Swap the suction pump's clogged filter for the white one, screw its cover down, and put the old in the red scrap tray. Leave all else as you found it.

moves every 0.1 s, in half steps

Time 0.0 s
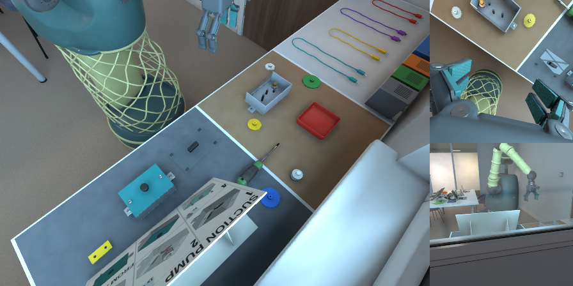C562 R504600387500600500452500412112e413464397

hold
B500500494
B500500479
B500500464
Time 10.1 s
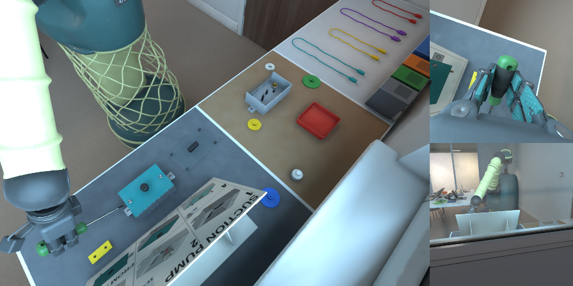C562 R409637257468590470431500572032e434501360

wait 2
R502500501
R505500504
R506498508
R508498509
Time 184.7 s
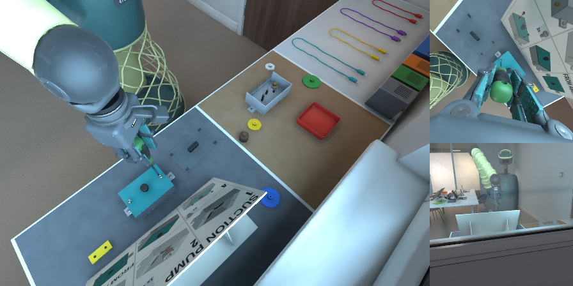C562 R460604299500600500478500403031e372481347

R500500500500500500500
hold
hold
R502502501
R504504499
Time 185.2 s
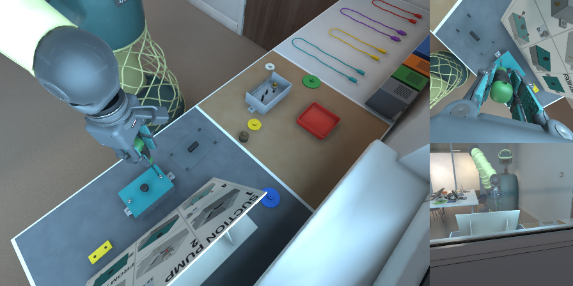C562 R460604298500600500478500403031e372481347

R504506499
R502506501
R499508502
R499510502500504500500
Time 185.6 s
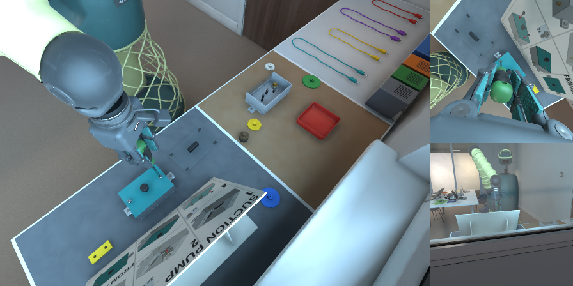C562 R461606298500600500478500403031e373482346

R499508502500528500500
R499504502500554500500
R499504502499580502500e548476543
R499504502499596502500
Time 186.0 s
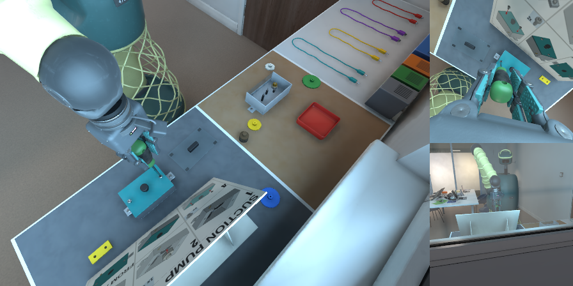C562 R461606298501600500444501417031e379478351

R499504504499604502500
R499504504499606502500
R499504504499606502500
R499504504499604504500
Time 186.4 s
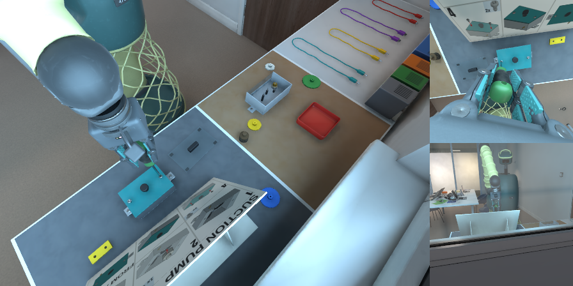C562 R460606299502600500402502481031e393474365

R499506504501606504500e580496561
R499506504501606504500
R499506504501606504500
R499506504501606504500
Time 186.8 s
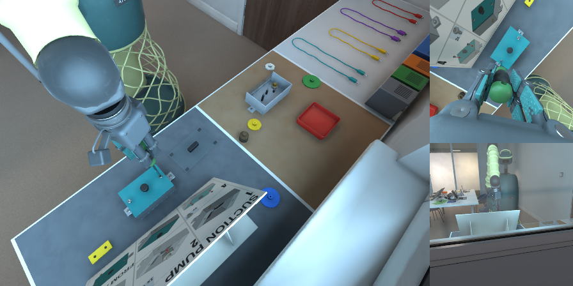C562 R460606299502600500417502556031e409473377

R500506506501604504500
R500506506501606504500
R499506504503608503500
R501508504503602503500e575532544
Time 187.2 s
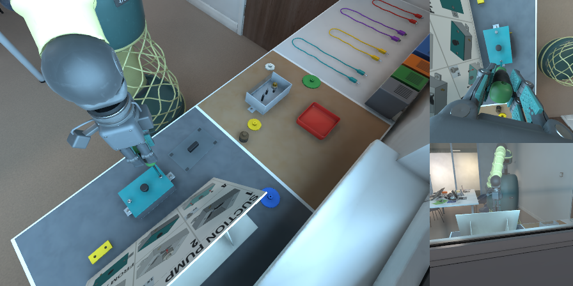C562 R461606299501600499480501598031e426477390

R500500500500496500500e496498499
hold
hold
hold
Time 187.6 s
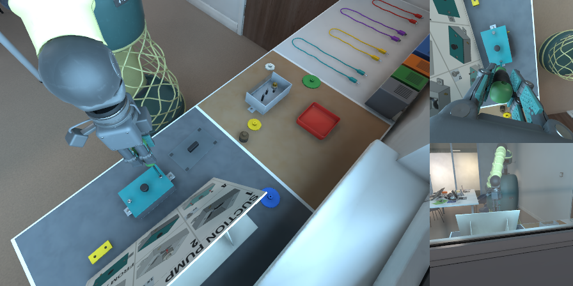C562 R460606299502600500479500598031e425477389

hold
R501494502
R500486500
R500474500
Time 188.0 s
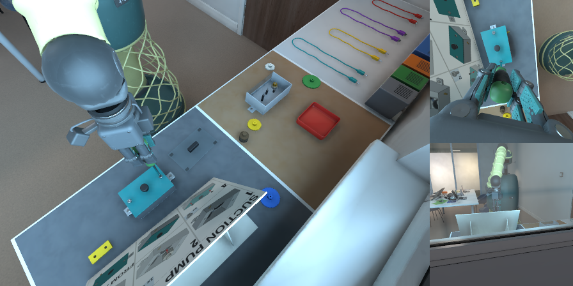C562 R461606299501600500479501598031e425477390

R500458500500494500500
R496464501500480500500
R492476493500462500500
R487488486500440500500
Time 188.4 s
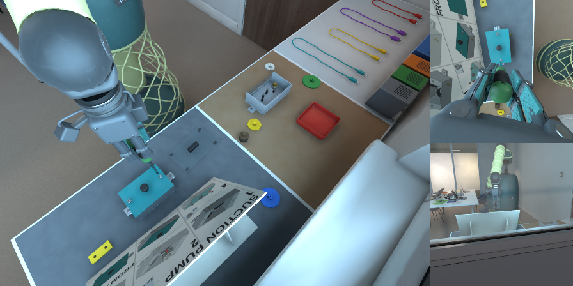C562 R460599299501600499464501593031e420473390

R486494483500422500500
R484496483500414500500
R482498482500410500500
R482500484500408500500
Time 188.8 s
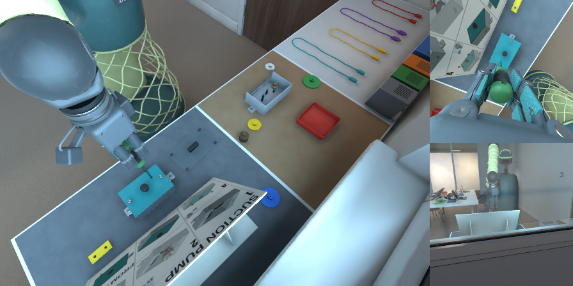C562 R456598295501600500416501554031e405471378

R482498484500408500500
R484498483500408500500e418506437
R484498483500408500500e418510437
R482498482500408500500e420514439
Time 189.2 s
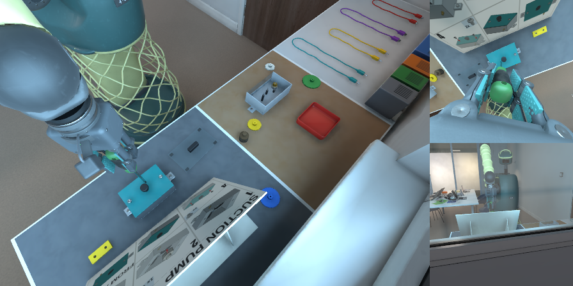C562 R453598291501600501401501486031e388472365

R482498482498408499500e422518440
R482498482498408499500e423522442
R482498482500408500500e425528443
R482498482500408500500e426532445
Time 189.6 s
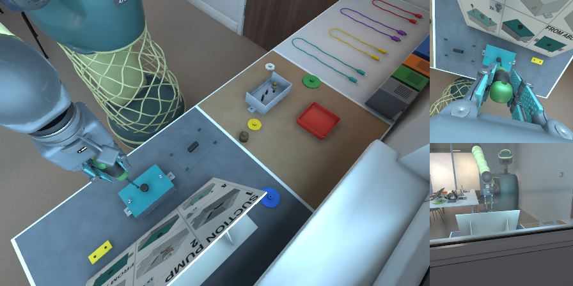C562 R449598287501600501433501426031e371476352

R482498484500410500500e428536446
R484498485498410499500e430540448
R484500485498410499500
R484500485500412500500
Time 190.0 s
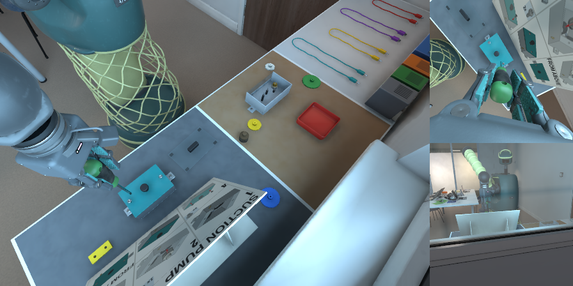C562 R445598283500600500496500400031e355485341

R485502485500420500500
R489512488500442500500
R493518494500462500500
R498518499500482500500
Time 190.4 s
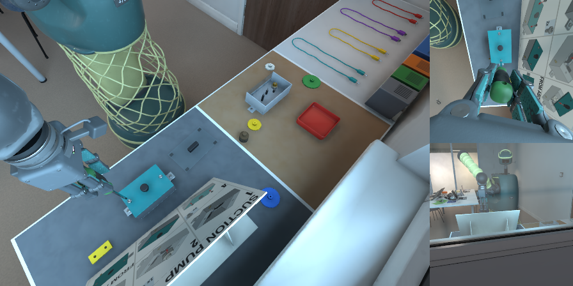C562 R442601280500600501541501409031e348492334

R499512502
R499506502e497506495
hold
hold
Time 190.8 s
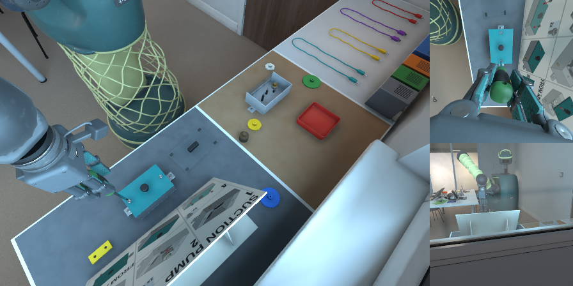C562 R442603281500600501543501410031e347494333

hold
hold
R502496501498478499500
R502496501498458499500
